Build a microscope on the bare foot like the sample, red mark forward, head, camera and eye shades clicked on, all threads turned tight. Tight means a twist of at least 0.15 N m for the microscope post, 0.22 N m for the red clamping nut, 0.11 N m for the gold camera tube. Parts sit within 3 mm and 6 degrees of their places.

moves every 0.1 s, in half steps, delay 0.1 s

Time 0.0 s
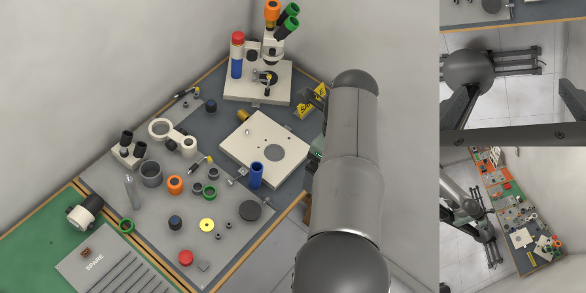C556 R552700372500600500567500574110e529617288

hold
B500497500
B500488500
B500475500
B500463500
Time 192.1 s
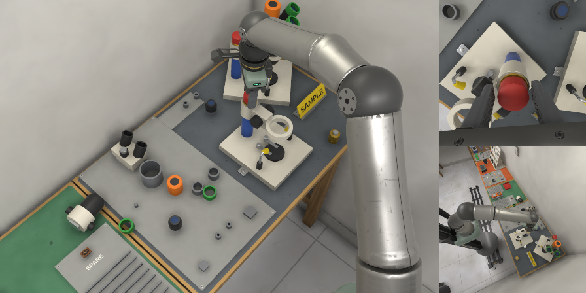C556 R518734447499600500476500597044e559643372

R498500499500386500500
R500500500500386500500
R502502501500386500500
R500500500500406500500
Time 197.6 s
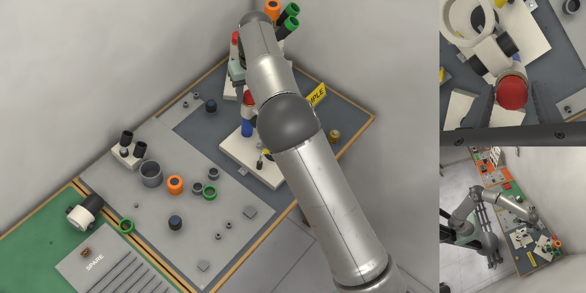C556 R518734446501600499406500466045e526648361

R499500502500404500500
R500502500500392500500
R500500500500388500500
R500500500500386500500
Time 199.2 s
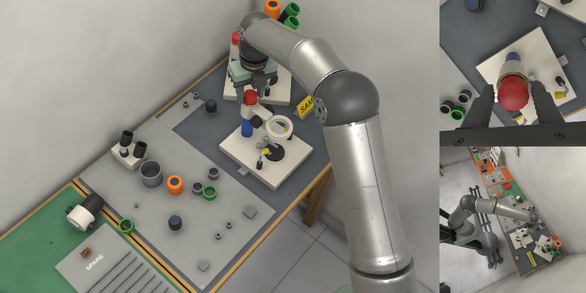C556 R518734447499600501589500545045e549642368

R500500500500386500500
R500500500500386500500
R500500500500386500500
R501500498500386500500
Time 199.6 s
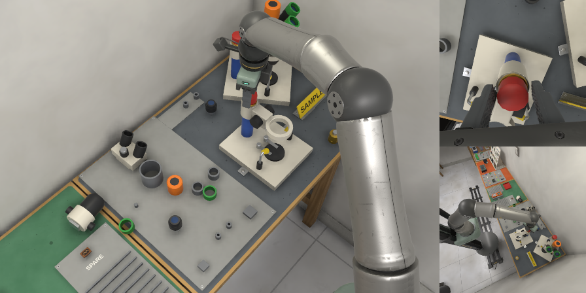C556 R518734447499600500523500597045e555643371

R501502498500386500500
R500502500500386500500e532512516
R500500500499388502500
R500500500499388502500
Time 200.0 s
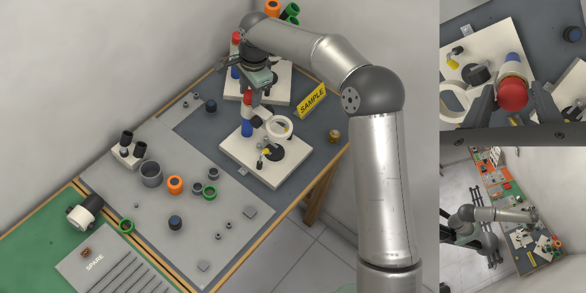C556 R518734447500600500440500580045e561645373

R500500500500386500500
R500500500500416500500
R500500500500462500500
hold
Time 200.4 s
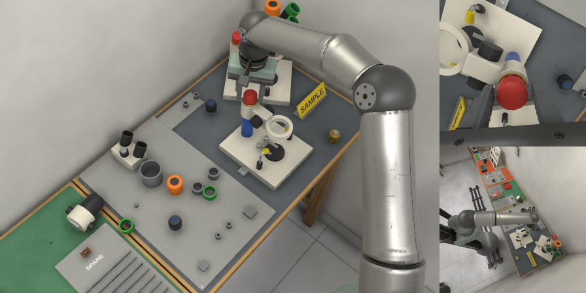C556 R518734447500600499401500516045e566647376

R500500500
R500500500500502500460
R500500500500502500460
R500500500500500500463
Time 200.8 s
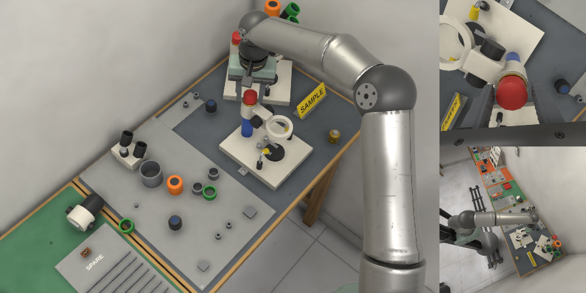C556 R518734447500600499401500512037e566647376

hold
hold
R498500499500516500500
R498500499500542500500
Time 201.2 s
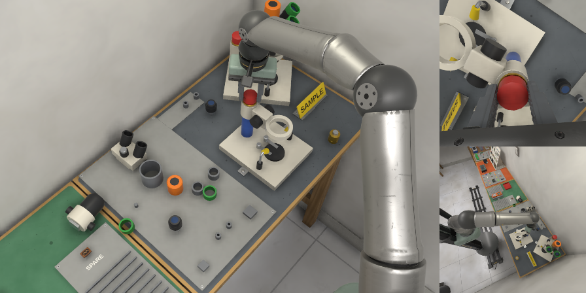C556 R518734447500600499401500513034e567647376

R498500499500572500500
R500500500500598500500
R500500500500610500500
R500500500500614500500
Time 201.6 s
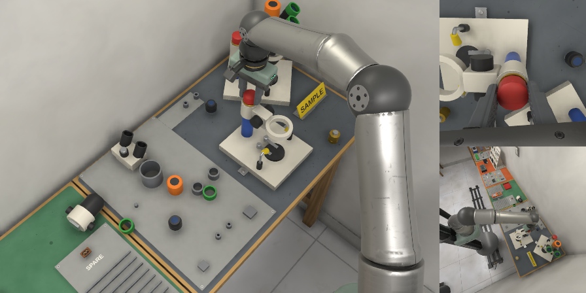C556 R518734447499600499426500567034e563645374

R500500500500614500500
R500500500500614500500
R500500500500614500500
R500500500500614500500
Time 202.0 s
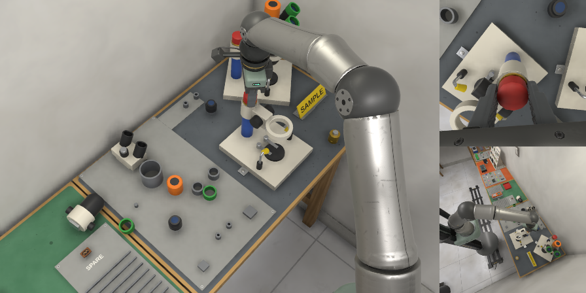C556 R518734447499600500503500600034e557643371

R500500500500614500500
R500500500500614500500
R500500500498614499500
R500500500498614499500
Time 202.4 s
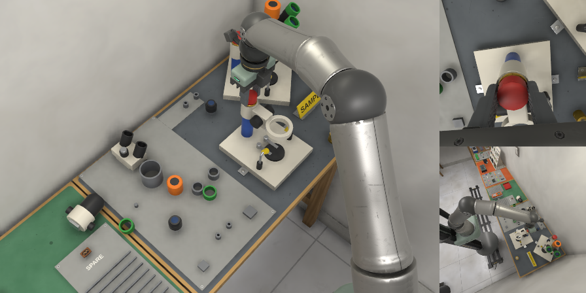C556 R518734447499600501578500562034e551642368

R500500500500614500500
R502500501500614500500
R502500501498614499500e479504494
R500500500498614499500
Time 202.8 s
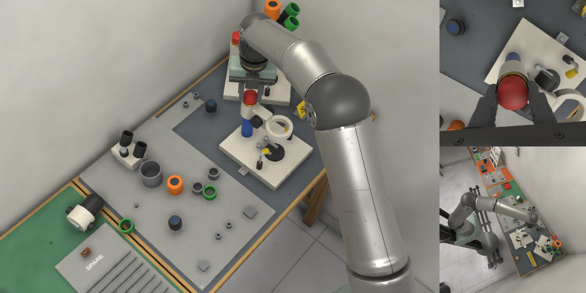C556 R519734447500600501598500481034e545642366

R501500498500614500500
R501500498500614500500
R500500500498614499500
R500500500498614499500
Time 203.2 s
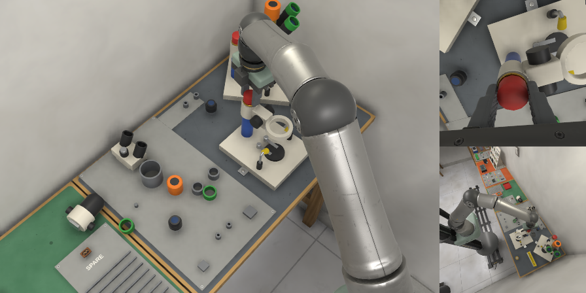C556 R519734447501600501549500413034e539643364

R501500498500614500500
R501500498498614499500
R501500498498614499500
R501500498500614500500
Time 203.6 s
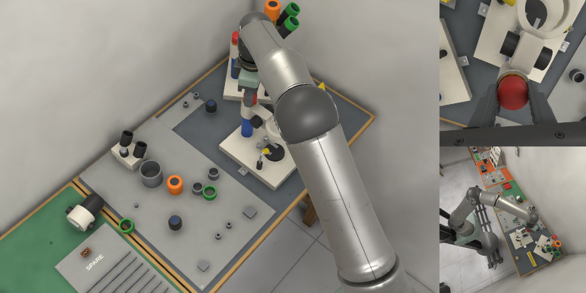C556 R519734447501600500465500406034e532645363

R500500500500614500500
R500500500498614499500
R500500500500584500500
R500500500500536500500
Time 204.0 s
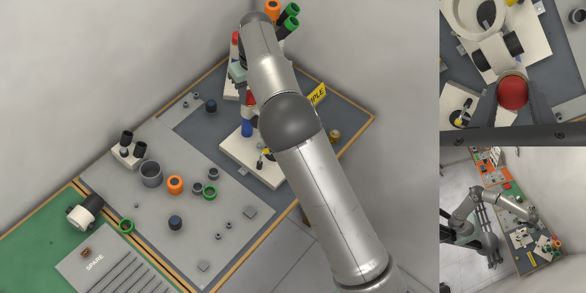C556 R519734447501600499407500463034e526648361

R500500500500508500500
hold
R500500500500500500510
hold
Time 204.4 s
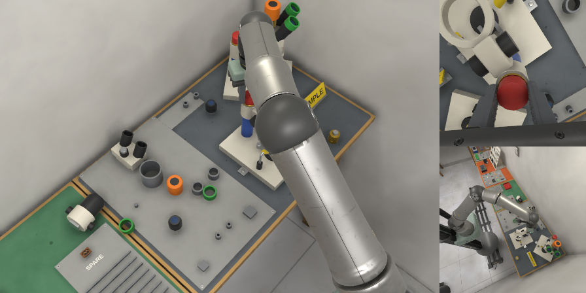C556 R519734447500600499404500471034e525648361

hold
hold
hold
R501500498500484500500
R500500500500458500500
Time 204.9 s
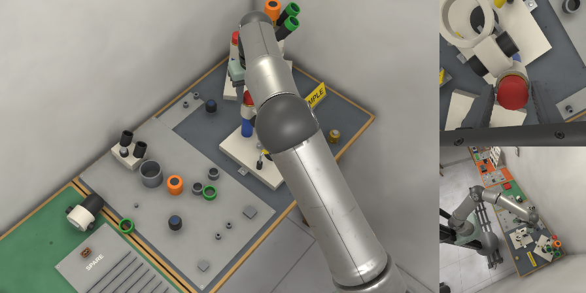C556 R519734447501600499405500470044e525648361

R502500501500428500500
R502500501499404502500
R500500500499390502500
R500500500500386500500
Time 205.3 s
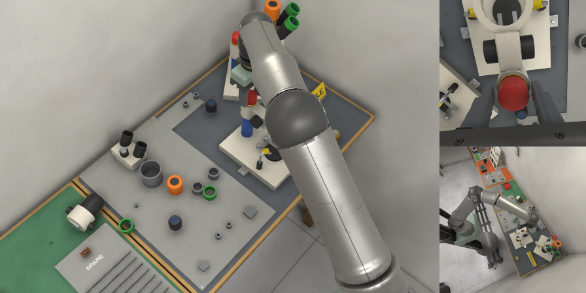C556 R519734447500600499438500421044e529647362

R500500500500386500500
R500500500500386500500
R500500500500388500500
R500498500500388500500
